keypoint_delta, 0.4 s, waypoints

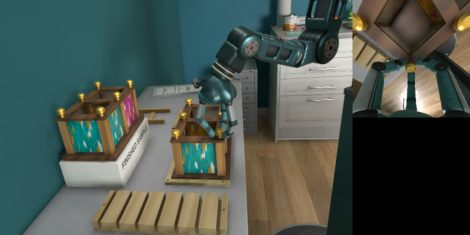R 79 369 715, 0 100 0, 100 0 7, 26, tips 0 -21 152, 18 10 152, -18 11 152. Base. Camera 525, -4 40 91, 99 11 0

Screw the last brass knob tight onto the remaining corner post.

R499500501526499516475499480t500511496i487492494m513492494 B500500500
